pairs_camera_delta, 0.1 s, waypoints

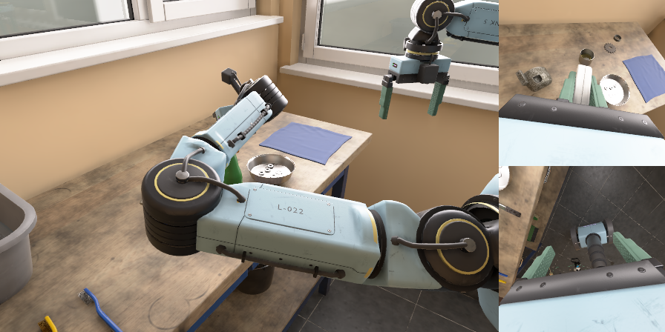R 363 -125 798, 1 87 50, 99 -8 13, 110. L -54 -94 847, -39 14 91, 88 -24 41, 24. Camera 580, -1 -87 -50

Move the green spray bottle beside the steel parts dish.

R: position x=+0 y=+0 z=+0 | L: position x=+58 y=-46 z=+29 rotation rx=+0.5 ry=+16.5 rz=+9.7 grip=-24
